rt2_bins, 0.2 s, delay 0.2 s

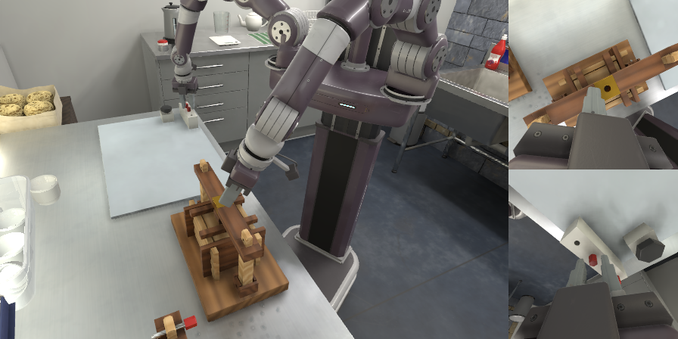R 96 -625 94, -16 -9 -98, 51 -86 0, 28. L 561 -13 212, 18 -37 -91, -90 -44 0, 0. Base. Camera 964 335 673, -67 -46 -58, -59 81 4

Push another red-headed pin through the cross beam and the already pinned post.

0 129 128 125 128 128 128 180 128 128 128 128 128 128 255 128 128 128
